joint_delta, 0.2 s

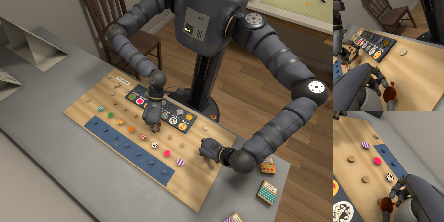R joints 77 7 -94 90 44 -65 64, 523 127 857, 0 0 -100, 87 50 0, 16, tips 17 24 107, 17 67 109, 6 43 66, -9 40 58, -21 40 53. L joints 81 68 -98 79 128 -78 -101, 470 385 856, 0 0 -100, 22 98 0, 16, tips 17 -24 107, 17 -67 108, 6 -44 66, -10 -40 59, -21 -40 53. Torso joints 664. Base. Camera 785 420 1582, -41 -36 -84, -67 74 1

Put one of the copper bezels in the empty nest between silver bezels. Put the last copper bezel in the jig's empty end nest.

R516553488562516520481485t500505498i501493497m500500498r500500500l500501499 L543561447633490657691497t500499499i501504498m500499501r499498500l500499500 T496 B500500500
